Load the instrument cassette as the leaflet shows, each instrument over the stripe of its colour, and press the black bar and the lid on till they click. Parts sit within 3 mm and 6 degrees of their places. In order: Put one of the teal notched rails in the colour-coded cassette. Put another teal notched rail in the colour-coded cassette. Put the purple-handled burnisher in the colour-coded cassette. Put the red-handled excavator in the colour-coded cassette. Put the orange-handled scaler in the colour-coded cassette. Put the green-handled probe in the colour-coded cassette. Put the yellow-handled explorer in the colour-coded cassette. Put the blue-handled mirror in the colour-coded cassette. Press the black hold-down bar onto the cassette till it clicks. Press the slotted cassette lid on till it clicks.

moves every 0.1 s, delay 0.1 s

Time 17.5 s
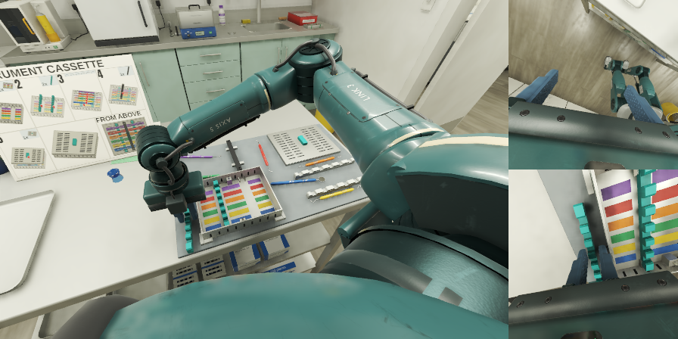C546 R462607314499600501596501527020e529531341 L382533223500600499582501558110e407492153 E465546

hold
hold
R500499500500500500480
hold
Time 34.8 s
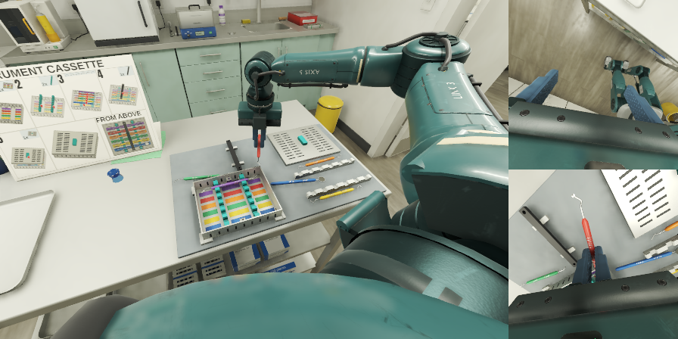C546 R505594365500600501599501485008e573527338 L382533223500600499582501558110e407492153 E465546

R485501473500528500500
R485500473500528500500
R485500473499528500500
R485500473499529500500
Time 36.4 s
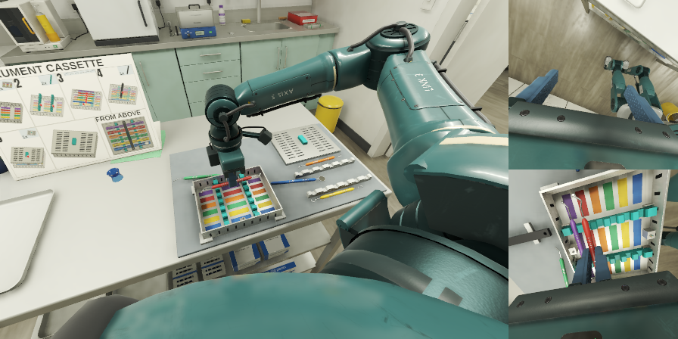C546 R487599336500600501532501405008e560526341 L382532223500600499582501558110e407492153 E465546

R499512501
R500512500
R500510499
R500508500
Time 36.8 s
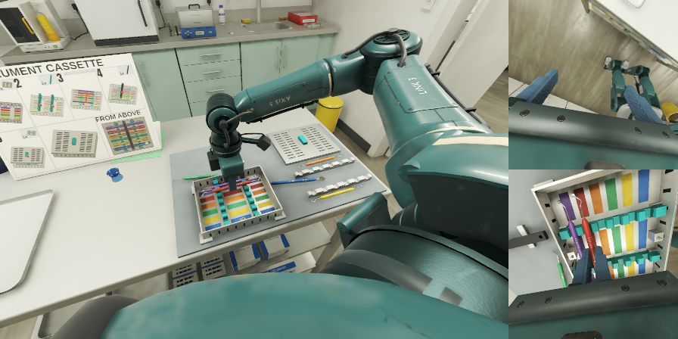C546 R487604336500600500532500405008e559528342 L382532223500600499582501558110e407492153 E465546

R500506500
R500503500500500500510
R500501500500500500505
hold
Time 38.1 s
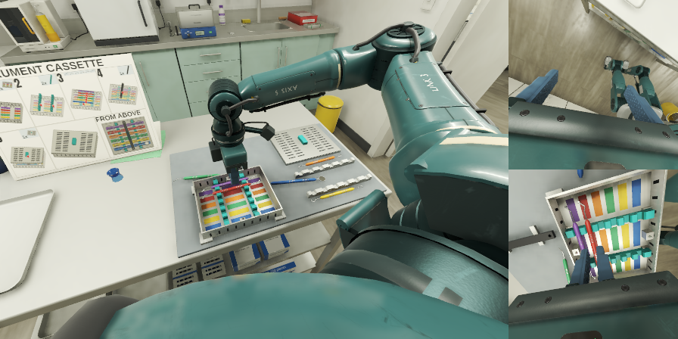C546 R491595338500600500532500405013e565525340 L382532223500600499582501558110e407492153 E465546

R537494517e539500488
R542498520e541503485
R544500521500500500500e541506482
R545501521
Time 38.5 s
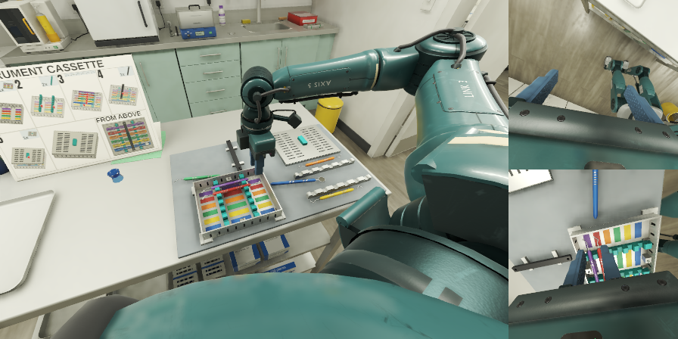C546 R509594346499600500532500405026e582527334 L382533223500600499582501558110e407492153 E465546

R544500522500499500500
R544500522
R544500521
R544500521
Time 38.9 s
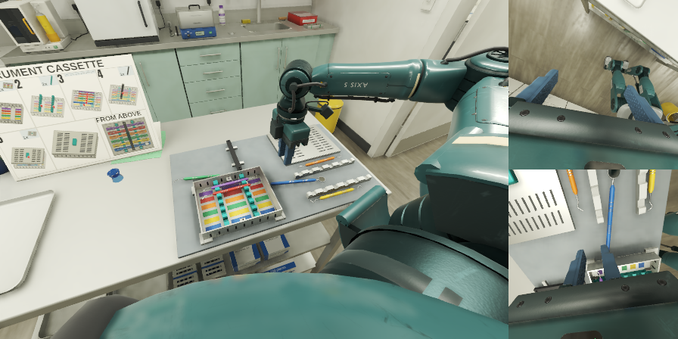C546 R529594355499600500533500406026e597532324 L382533223500600499582501558110e407492153 E465546

R544501522
R543501521501499500500
R539502519
R533504516
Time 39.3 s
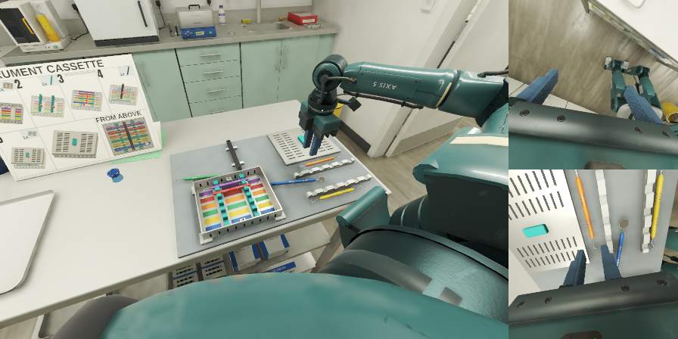C546 R548594364499600501534501406026e605535315 L382533223500600499582501558110e407492153 E465546

R524506512
R516507508
R508505504
R503502501
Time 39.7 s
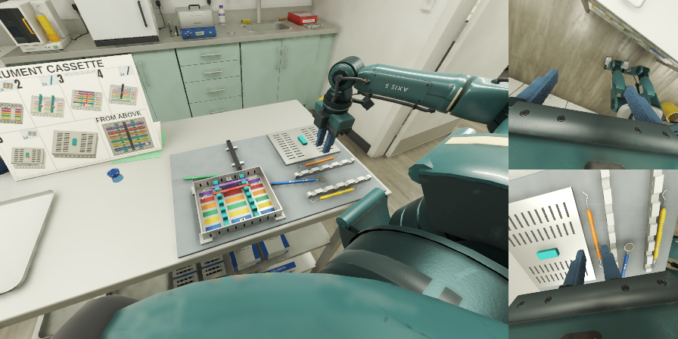C546 R556597368499600500534501406026e607536313 L382533223500600499582501558110e407492153 E465546

hold
hold
R501509498500500500488
R502519497
R501524497500501500500
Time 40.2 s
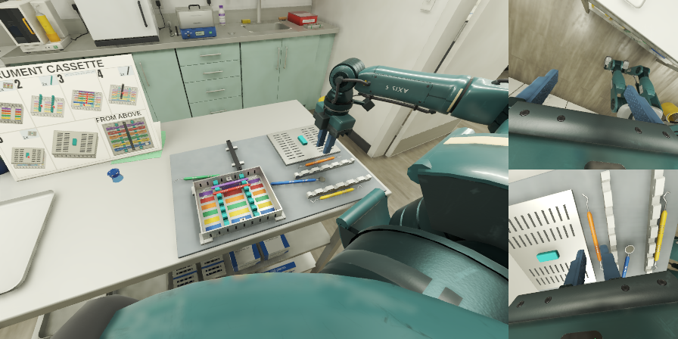C546 R556601367500600501534501406014e607536313 L382533223500600499582501558110e407492153 E465546

R500524499
R500519500
R500513500
R500506500
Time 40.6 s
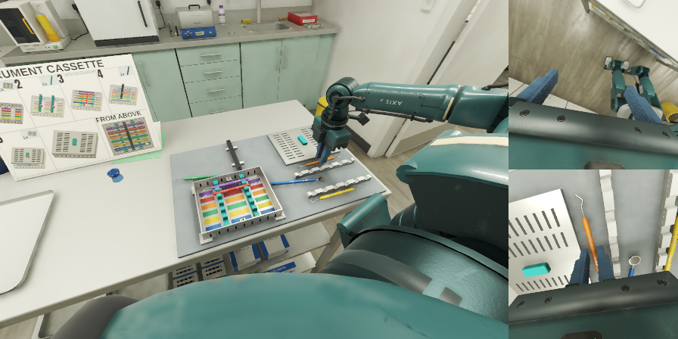C546 R556609367500600501533501406014e606536314 L382533223500600499582501558110e407492153 E465546

hold
hold
R500500499500500500486
hold
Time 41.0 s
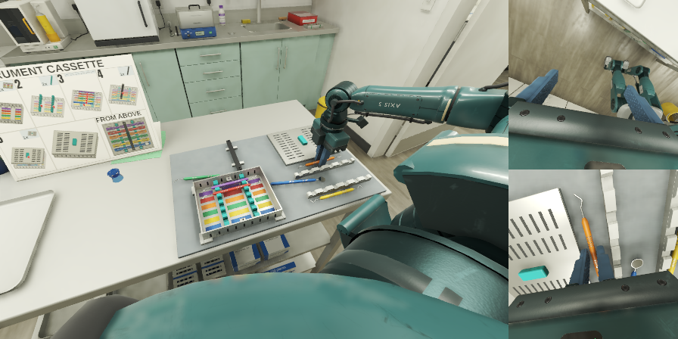C546 R556610367500600501533501406013e606536314 L382533223500600499582501558110e407492153 E465546

hold
hold
R500495500
R500485500
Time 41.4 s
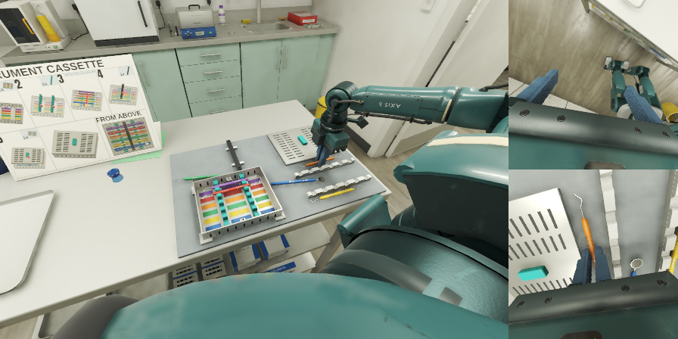C546 R556609367500600501533501406008e606536313 L382533223500600499582501558110e407492153 E465546

R500476500
R500472500
R494473497
R484478492
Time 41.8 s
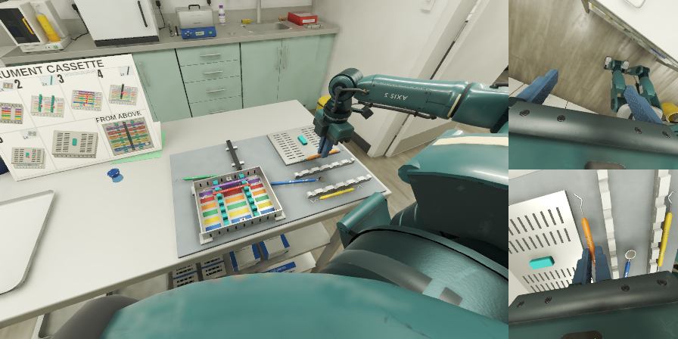C546 R556599366500600501533501406008e607536312 L382533223500600499582501558110e407492153 E465546

R472486485
R462493479
R457498475
R454500474e481490521 Le500500500
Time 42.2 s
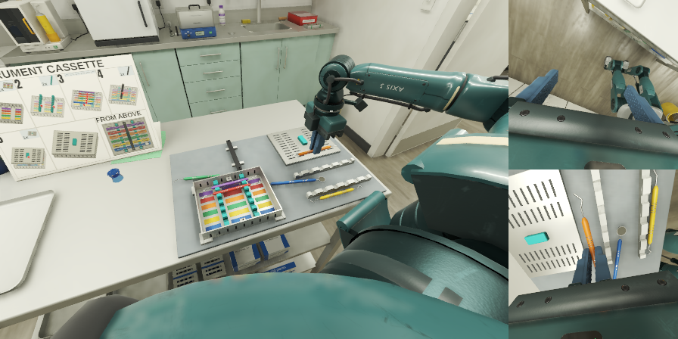C546 R542593359500600501533501406008e603534318 L382533223500600499582501558110e407492153 E465546

R454500474
R454499475500501500500
R454501474
R454500474
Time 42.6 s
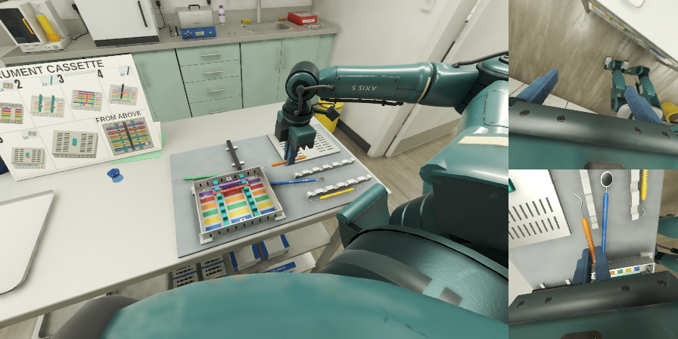C546 R522594348500600501533501405008e591529328 L382533223500600499582501558110e407492153 E465546

R454500474
R454500474e457489521
R456501476e454488518
R459502478500501500500e455493515
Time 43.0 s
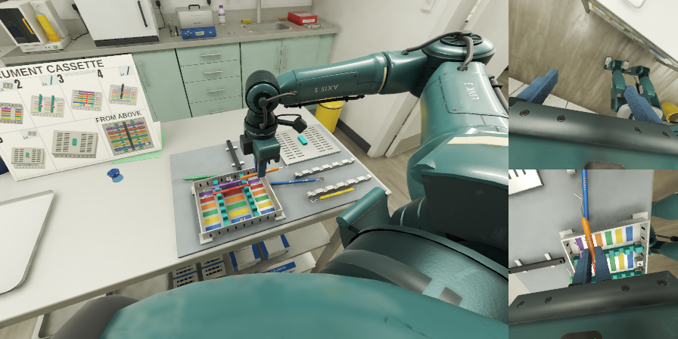C546 R498593335500600501533501405008e572524338 L382533223500600499582501558110e407492153 E465546

R469507483
R482514490
R493513497
R499507499
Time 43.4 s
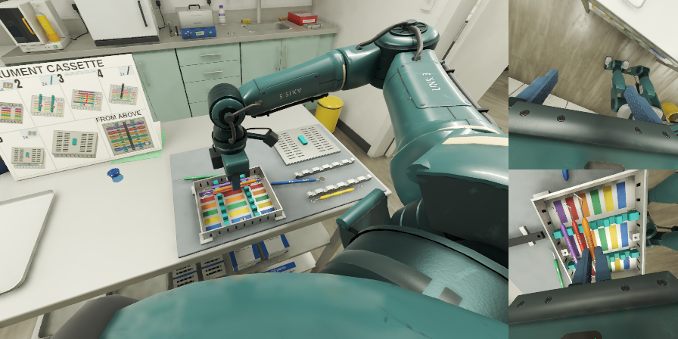C546 R489598331500600501532501405008e561526341 L382533223500600499582501558110e407492153 E465546

hold
hold
hold
R499505501
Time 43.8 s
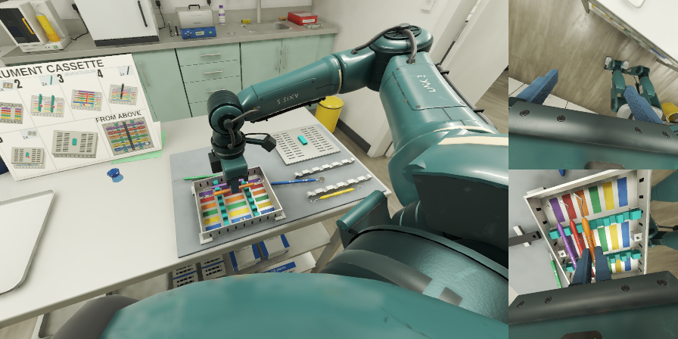C546 R489599330499600501532501405008e561526341 L382533223500600499582501558110e407492153 E465546

R498510501499499500500
R498512500
R499512500
R500510500
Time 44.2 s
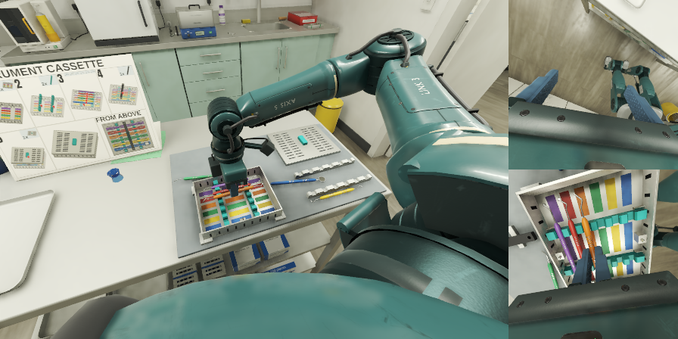C546 R488603331500600500533500406008e560528341 L382533223500600499582501558110e407492153 E465546

R500508500
R500505500
R500503500500500500510
R500501500500500500505
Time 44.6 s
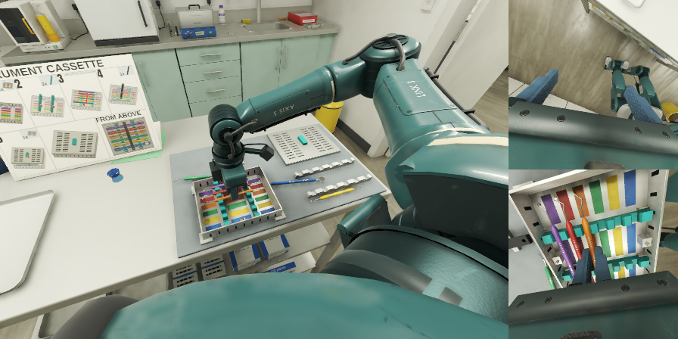C546 R488606331499600500533500405012e560529342 L382533223500600499582501558110e407492153 E465546

hold
hold
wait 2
R501491500
R500482501
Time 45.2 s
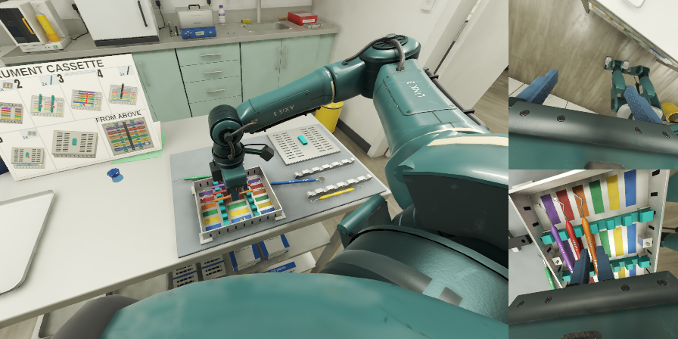C546 R489606331500600500533500405013e560529342 L382533223500600499582501558110e407492153 E465546

R497476503500501500500
R493476506500502499500
R483481512500503500500e486488501
R474488519500505500516
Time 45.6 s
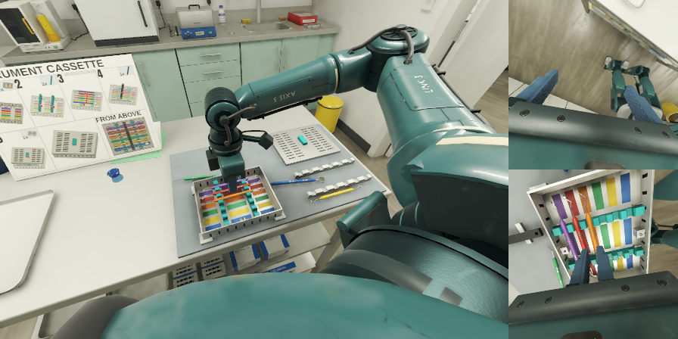C546 R486596333500600500531500405013e558524341 L382533223500600499582501558110e407492153 E465546

R467495526500507500500
R463500529500508500500
R465502528501508500500
R470503523501507500500
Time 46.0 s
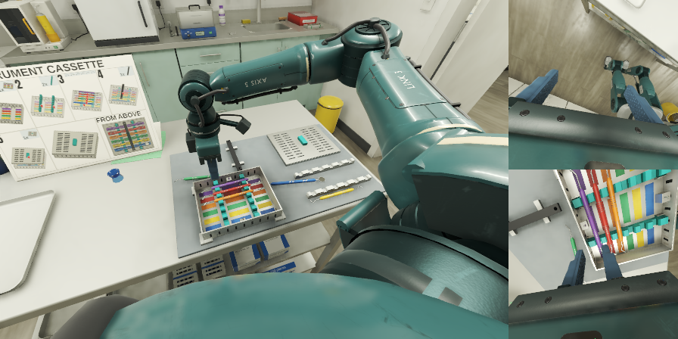C546 R470594345500600500519500402029e543525342 L382533223500600499582501558110e407492153 E465546

R478506517501505501500
R485508512501503501500
R493505507
R498501502
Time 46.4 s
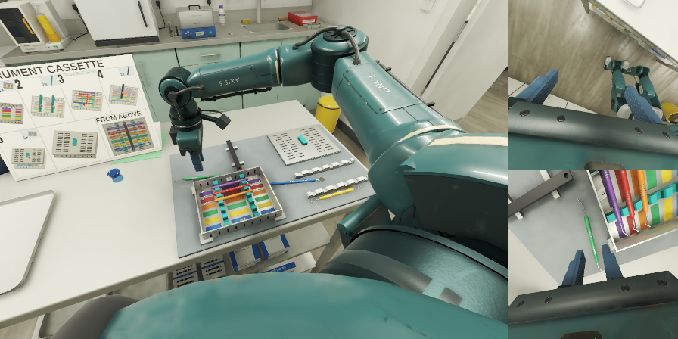C546 R463597351500600500514500401029e536527342 L382533223500600499582501558110e407492153 E465546

R500500500
hold
R500502500500501500497
R500510499
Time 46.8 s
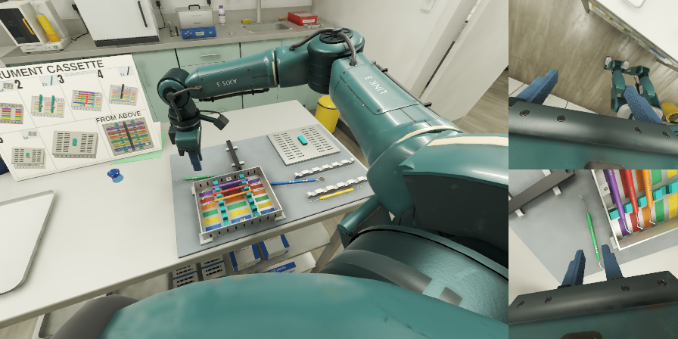C546 R463597351500600501514501401029e536527342 L382533223500600499582501558110e407492153 E465546

R501519499
R501524499
R500524500
R499519500
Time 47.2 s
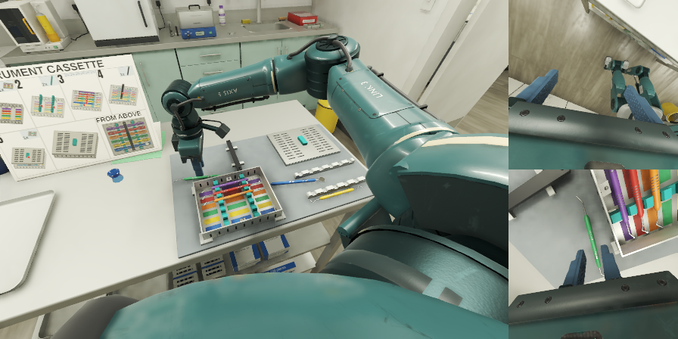C546 R463605351500600501513501401026e535532342 L382533223500600499582501558110e407492153 E465546

R500513500e497504500
Re499500500 Le500498499
R500502500
hold
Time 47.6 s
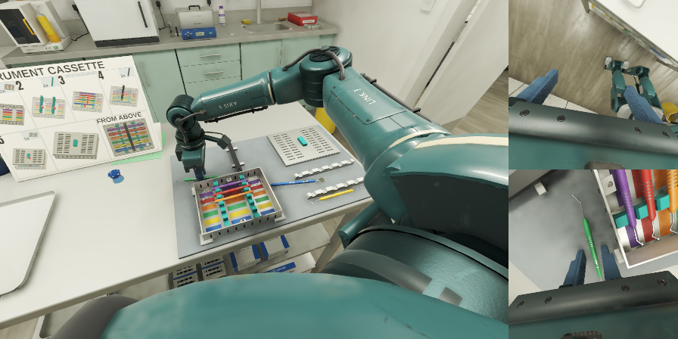C546 R463611351500600501513501401026e534534342 L382534223500600499582501558110e407492153 E465546

R500500500500500500474
hold
hold
hold
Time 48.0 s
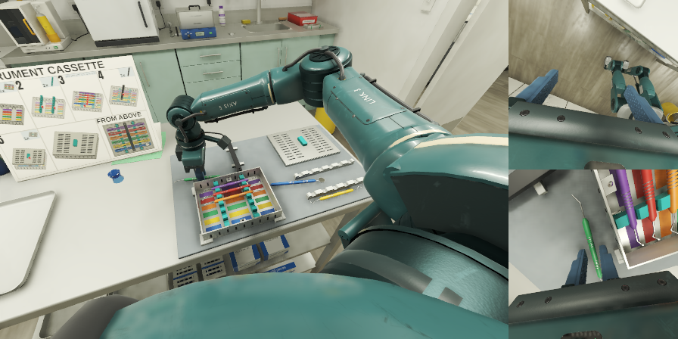C546 R463611351500600501513501401009e534534342 L382534223500600499582501558110e407492153 E465546

hold
hold
R500498500
R500490500
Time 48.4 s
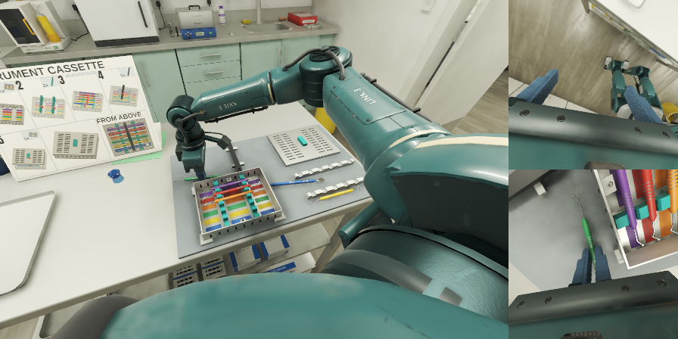C546 R463610351500600501513501401008e535533342 L382534223500600499582501558110e407492153 E465546

R500481500
R500475500
R501473498
R508475493500499500500
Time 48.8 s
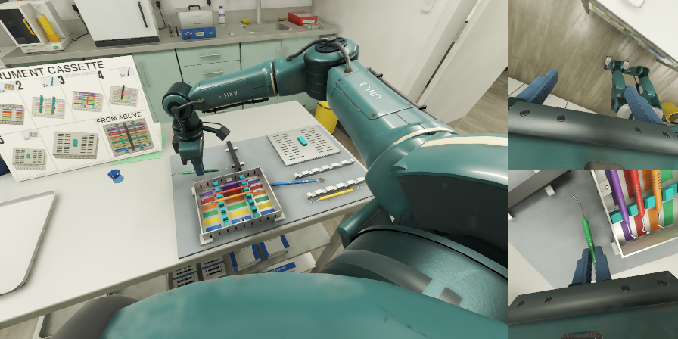C546 R463600350500600501513501401008e536529342 L382534223500600499582501558110e407492153 E465546

R516481486500497500500
R525488478500495500500
R533494471499493499500e530491499
R537498467499492499500
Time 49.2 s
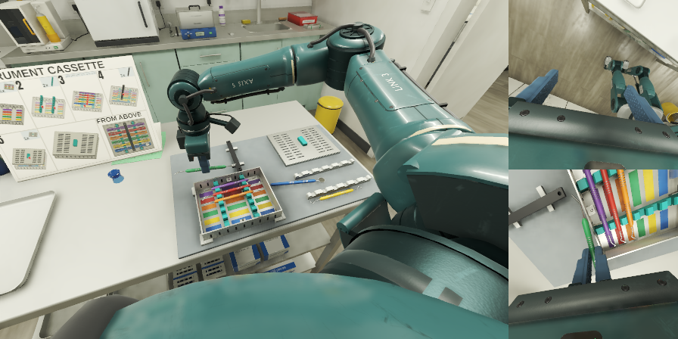C546 R474594341499600501520501402008e547524342 L382533223500600499582501558110e407492153 E465546

R538500466499492500500
R535503468500493500500
R530507472500494499500
R519511482499496499500
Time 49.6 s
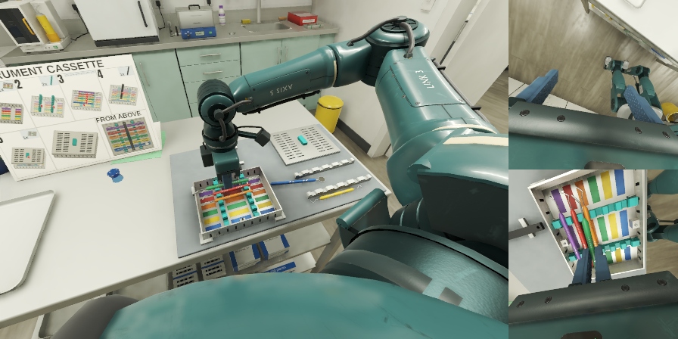C546 R488595327499600501531502405008e560524341 L382533223500600499582501558110e407492153 E465546

R509515492
R503511497
hold
hold
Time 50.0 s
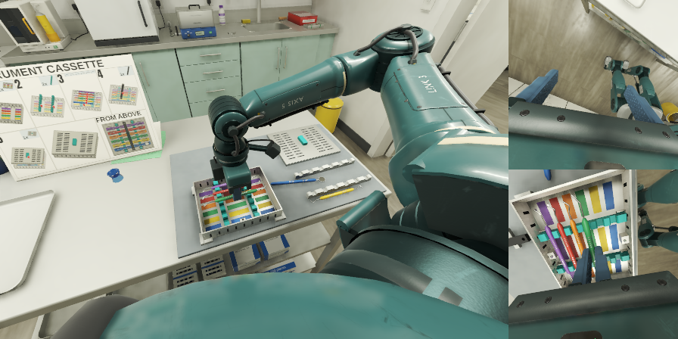C546 R491599325500600500532500405008e562526341 L382533223500600499582501558110e407492153 E465546

R499505501500499500500
R499510501
R499513500
R499512500
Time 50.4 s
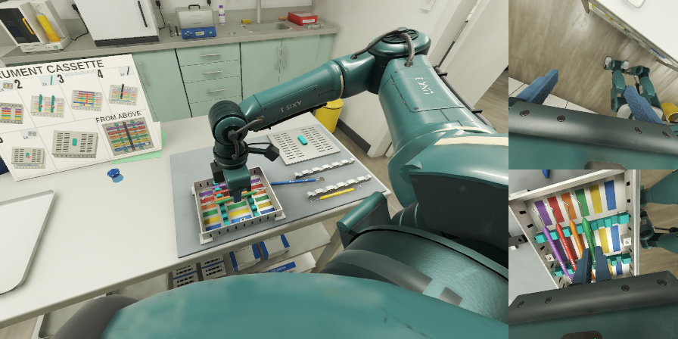C546 R490602325500600500533500405008e561528341 L382533223500600499582501558110e407492153 E465546

R500510500
R500508500
R500505500
R500503500500500500510
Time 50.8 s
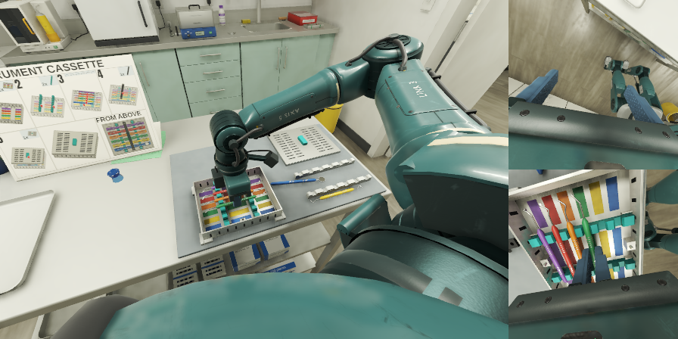C546 R490606325500600500533500405008e560530341 L382533223500600499582501558110e407492153 E465546

R500501500500500500505
hold
hold
hold
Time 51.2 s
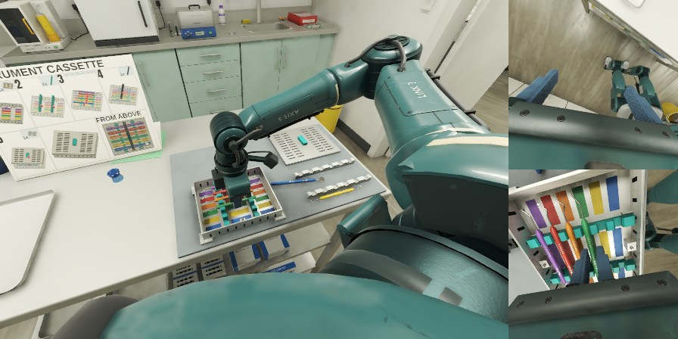C546 R490606325500600500533500405013e560530342 L382533223500600499582501558110e407492153 E465546

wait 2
R500491500e500492499
R501481500
R505476501
R510476502
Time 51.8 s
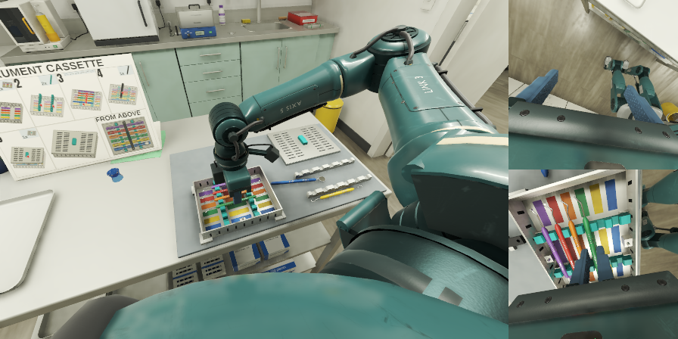C546 R491599326499600500533501406013e563526341 L382533223500600499582501558110e407492153 E465546

R522481503
R534488505500500500513
R544495506500501500500
R549499507
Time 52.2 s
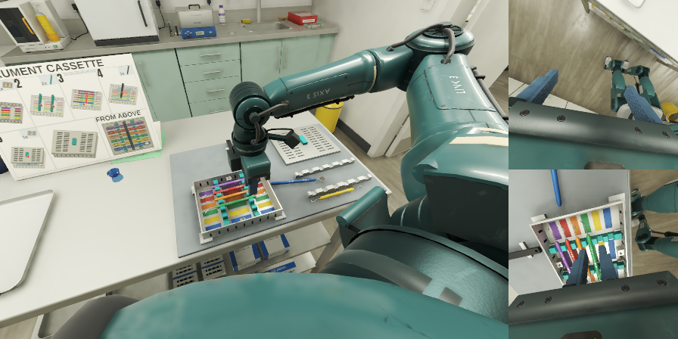C546 R505593328499600501532501405026e579526335 L382533223500600499582501558110e407492153 E465546

R551500508
R551500508
R550500507500501500500
R550500508
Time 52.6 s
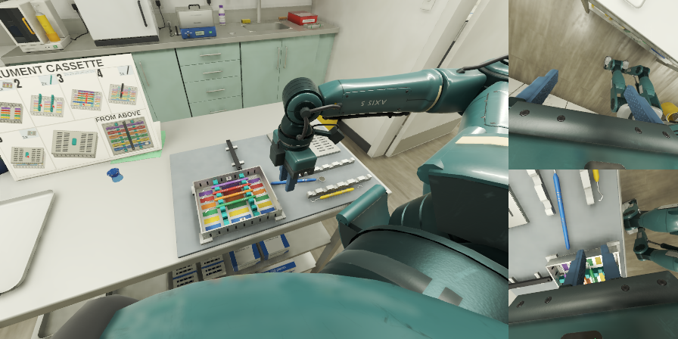C546 R531593331499600501531501405026e602534318 L382533223500600499582501558110e407492153 E465546

R550501508
R549501508
R546502508e522517457
R539504506e515516464
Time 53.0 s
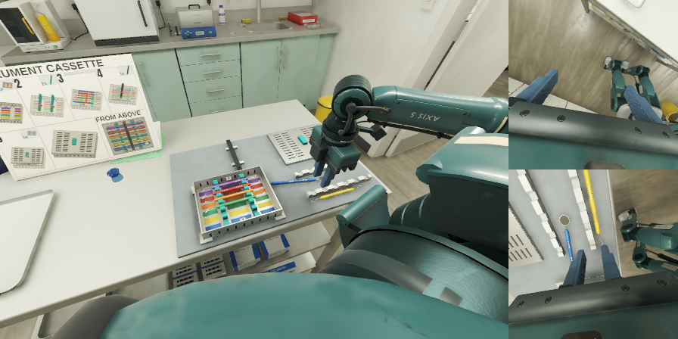C546 R551594334499600501531501405026e616542298 L382533223500600499582501558110e407492153 E465546

R529507505
R520508504500501499500
R509505502
R503501501
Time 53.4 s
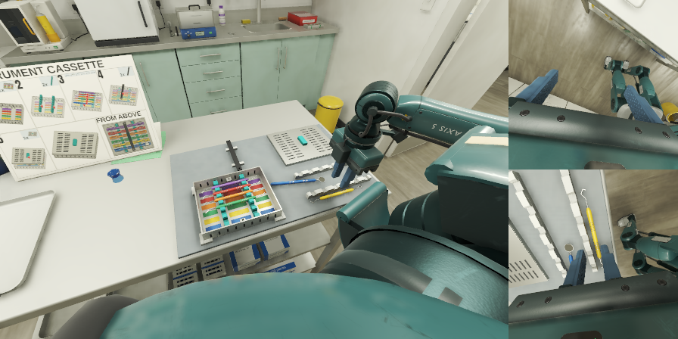C546 R559597335500600500530501405026e619545290 L382533223500600499582501558110e407492153 E465546

hold
hold
R500510497500500500474
R501519495
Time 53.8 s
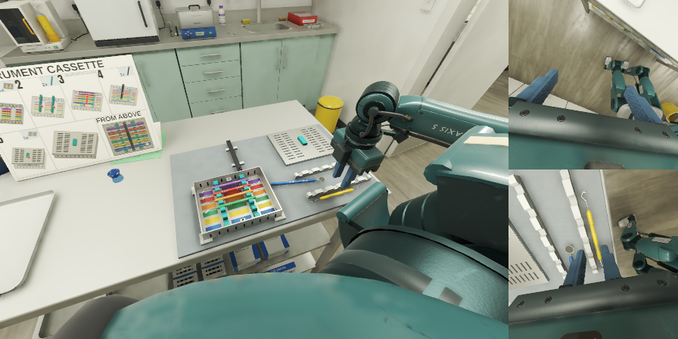C546 R559599335500600501530501405025e619545289 L382533223500600499582501558110e407492153 E465546

R501523496
R500522497500500501500
R500516499
R500511499e500503499
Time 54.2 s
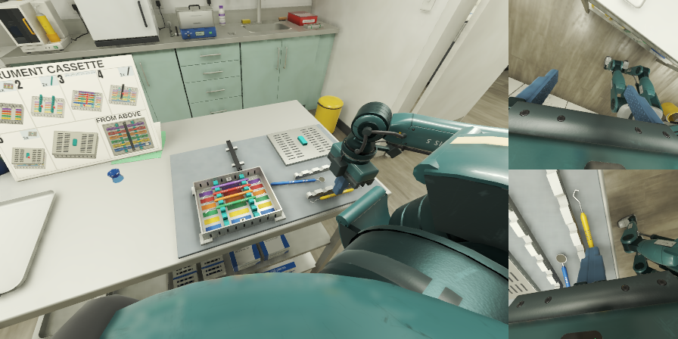C546 R559608333499600500530501405000e619544289 L382533223500600499582501558110e407492153 E465546

R495505497
R489502495
R486502494
R484502493
